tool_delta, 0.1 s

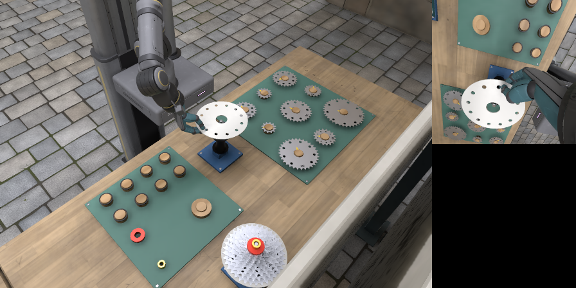R -23 708 672, 90 39 20, -40 92 -4, 0, tips 16 54 94, 17 60 105, 3 61 106. Base. Camera 892, 1 77 64, 100 -1 0

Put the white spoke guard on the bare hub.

R500514506500500500500t499505497i500489497m500496499 B500500500
